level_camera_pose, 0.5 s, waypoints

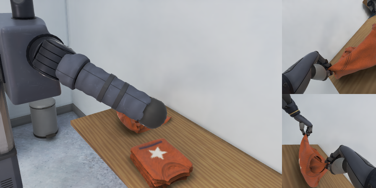R -23 587 1110, 19 88 44, 33 -48 81, 0, tips 15 40 125, 21 52 126, 2 47 125, -12 47 122, -28 49 110. L -105 637 1362, 47 88 7, -87 48 -13, 0, tips 13 -39 125, 22 -51 126, 3 -49 125, -12 -47 122, -28 -49 110. Base. Camera 769, 2 43 90, 100 -6 0
R494647527519588544533452581000t500500500i500500500m500500500r500500500l500500500 L474659591547588507413548487000t500500500i500500500m500500500r500500500l500500500 B500500500

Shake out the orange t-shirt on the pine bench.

R482659522513592536530461587000t505534483i498479491m502492495 L465668587538592505408538489000t506466483i496522490m501507497
